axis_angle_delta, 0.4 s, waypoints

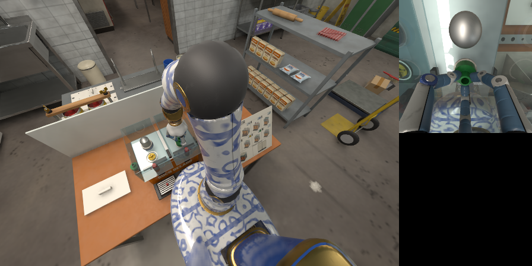R 356 24 275, 0 -1 -100, -50 -87 1, 21, tips 0 -17 144, 11 11 143, -20 11 146. Base. Camera -1 117 879, 48 -27 -84, -49 -87 0

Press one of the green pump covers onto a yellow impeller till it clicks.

position: 0.1 -0.1 -1.2; rotation: -0.77 -0.60 -0.22 0.2; gripper: 0.6; thumb: 0.0 1.7 -0.9; index: -1.7 -1.4 -1.3; middle: 2.7 -1.5 -1.7
base: 0.0 0.0 0.0
